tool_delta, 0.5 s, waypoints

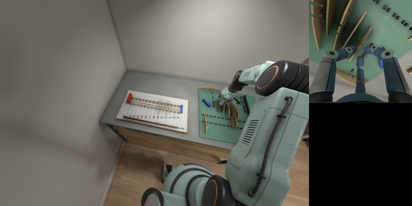R 520 669 440, 5 100 -1, -98 5 20, 20, tips 0 -18 146, 15 9 146, -16 9 146. Base. Camera 737, 0 84 54, 100 0 0

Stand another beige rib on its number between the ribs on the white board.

R500502535500500500499t500500500i500500500m500500500 B500500500
